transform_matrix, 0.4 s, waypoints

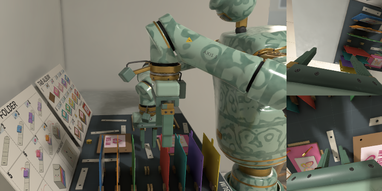R 439 47 818, 0 0 -100, 100 5 0, 30. L 436 405 1021, 0 -1 -100, -1 -100 1, 110. Base. Camera 521 1000 1266, -6 -96 -26, -100 7 0
right matrix: -0.054 0.999 -0.002 0.439 0.999 0.054 0.000 0.047 0.000 -0.002 -1.000 0.818; gripper: 0.030
left matrix: 1.000 -0.007 0.002 0.436 -0.007 -1.000 -0.007 0.405 0.002 0.007 -1.000 1.021; gripper: 0.110
base: 0.000 0.000 0.000

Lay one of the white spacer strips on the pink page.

right matrix: -0.052 0.999 -0.003 0.438 0.999 0.052 0.002 0.046 0.002 -0.003 -1.000 0.800
left matrix: 1.000 -0.006 0.002 0.436 -0.006 -1.000 -0.007 0.405 0.002 0.007 -1.000 1.021
